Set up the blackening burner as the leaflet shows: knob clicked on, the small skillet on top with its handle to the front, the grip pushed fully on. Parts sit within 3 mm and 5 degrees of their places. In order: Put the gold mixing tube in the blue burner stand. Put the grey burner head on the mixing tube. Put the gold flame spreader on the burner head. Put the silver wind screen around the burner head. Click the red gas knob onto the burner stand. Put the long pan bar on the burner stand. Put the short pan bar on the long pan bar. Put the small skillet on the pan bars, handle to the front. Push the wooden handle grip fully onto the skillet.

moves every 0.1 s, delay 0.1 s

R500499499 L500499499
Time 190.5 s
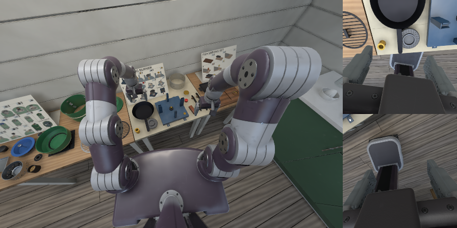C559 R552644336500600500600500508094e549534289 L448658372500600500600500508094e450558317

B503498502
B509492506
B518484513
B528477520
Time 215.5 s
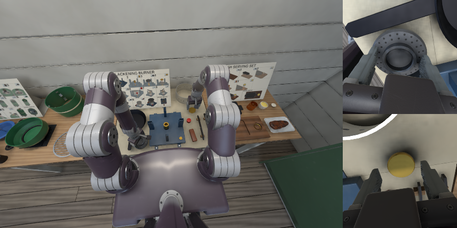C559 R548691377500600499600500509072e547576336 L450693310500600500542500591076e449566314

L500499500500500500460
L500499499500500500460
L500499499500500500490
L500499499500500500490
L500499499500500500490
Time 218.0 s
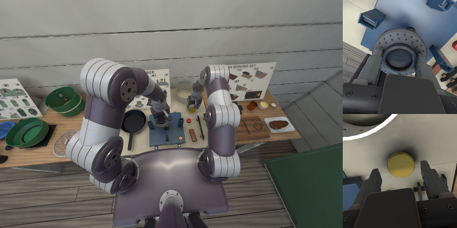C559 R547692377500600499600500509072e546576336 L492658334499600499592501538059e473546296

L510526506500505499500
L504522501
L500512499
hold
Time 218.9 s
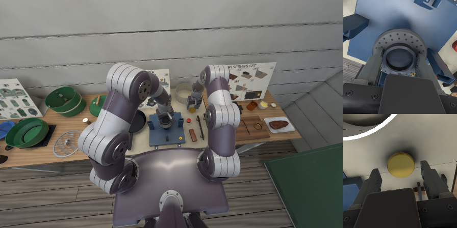C559 R548694377500600499600500509072e547579337 L495670336501600500594500534059e477554304

R500514498501500500500 L499511499
R500508499 L499510498
L500509498
hold
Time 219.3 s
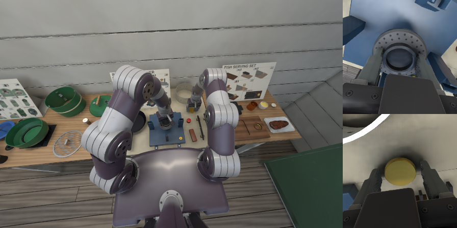C559 R548699376500600500600500509072e547582338 L494675336501600500594499534059e479557306

L500500499
hold
R499499499500500500460 L499498499
R499499499500500500460
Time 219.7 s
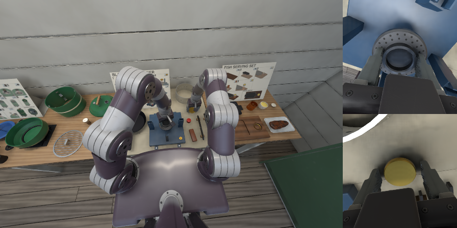C559 R548699376500600500600500509064e547582338 L495677336501600500594500534059e479558306

R499499499500500500460
R500498499500500500490
R500498499500500500490
R499498499500500500490
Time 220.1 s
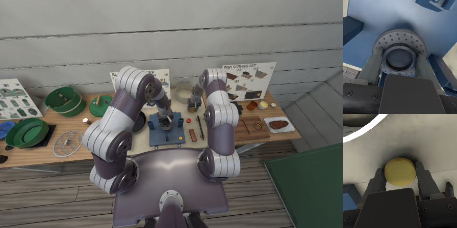C559 R548699376500600500600500509055e547582338 L494677336501600500594500534059e479558306

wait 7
R499498499
hold
R499497499
hold
hold
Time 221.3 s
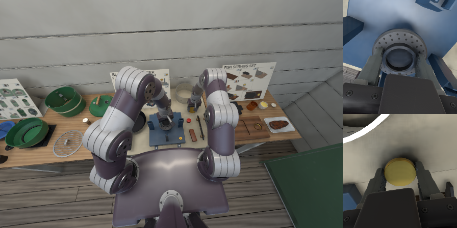C559 R548699376500600500600500509055e547582338 L494677336501600500594499534059e479558306

R499485498 L499500499500500500513
R498470497
R494457494
R488451490 L499498499
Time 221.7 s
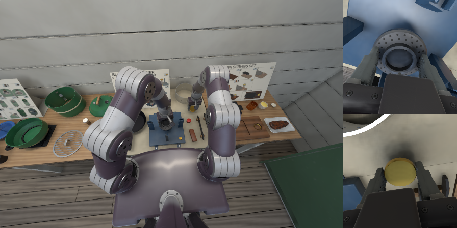C559 R547689375500600500600500509055e546573335 L494677336500600500594500533072e479558306

R480451484 L499487499
R473455478 L499473499
R466464472 L496460499501500498500
R460472468 L490456499501501495500
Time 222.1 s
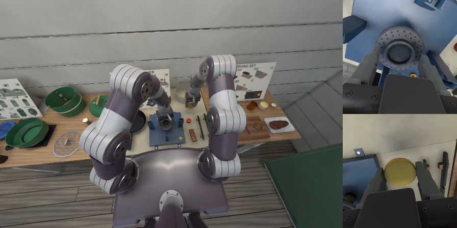C559 R536671368500600501600500509055e540558324 L494667336501600500594498534072e476551301

R457481466 L475465501502502493500
R456486465 L460478503502502492460
R455489465 L451493504502502492460
R455489465 L448504503502502493465
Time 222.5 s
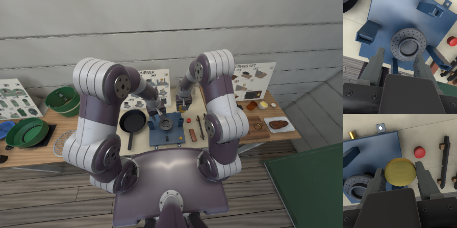C559 R519665355500600500600500509055e531551315 L480657338513599503594487531032e463544296

R456489464 L448510502502501494500
R457489464 L448512503502501494500
R460494467 L448512503503501494500
R465501472 L448512503503501495500
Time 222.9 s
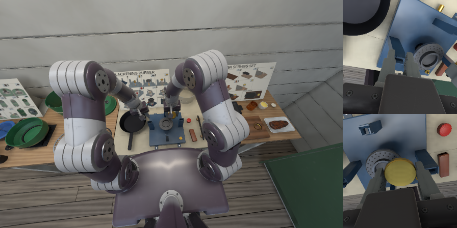C559 R501662341500600500600500509055e522547305 L459662340523597506593476528019e449547299

R477510482 L448512503502501495500
R489516491 L448513503502502495500
R497513497 L449513503502502495500
L449512503502501495500
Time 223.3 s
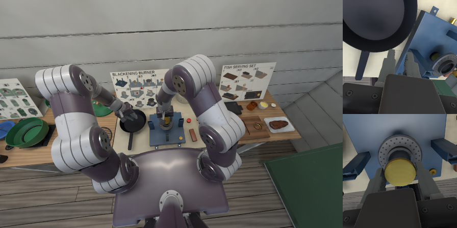C559 R495667336500600499600500509055e517550306 L438667342532595508591467525019e434554302

L449512503502501494500
L448512503503501494500
L449514503503501494500
L452517502502502494500
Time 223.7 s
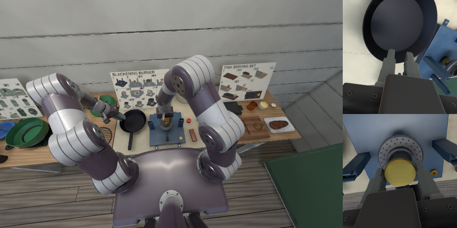C559 R495667336500600500600500509055e517550306 L417672344541591510588458523019e418564304

L465524501502501496500
L479531500502500497500
L492530500501500499500
L498524499
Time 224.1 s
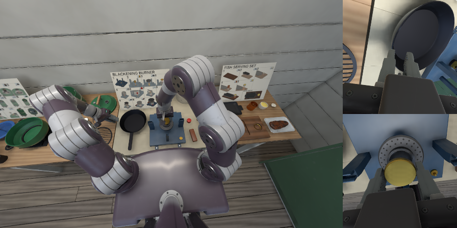C559 R495667336500600500600500509055e517550306 L407683344547588511585452521019e408577306

L501514499
hold
hold
hold
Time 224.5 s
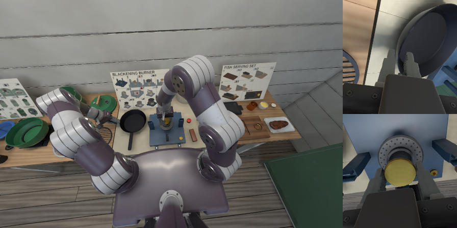C559 R495667336500600500600500509055e517550306 L406687344546588511586453521019e407580307

hold
hold
R503500499 L502499499
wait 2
L501498499
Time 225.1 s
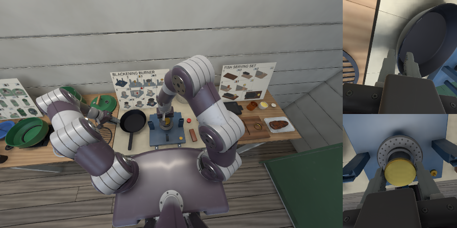C559 R495667336500600500600500509055e517550306 L407687344546588511586453521019e407580307

hold
R501500500
R500506501
R500513502501501500500
R501515501
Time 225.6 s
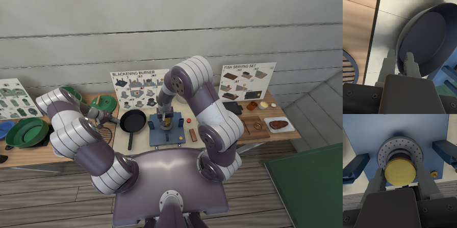C559 R495670337500600500600500508055e516552308 L407687344546588511586453521019e407579307

R501514500
R501507499
hold
hold
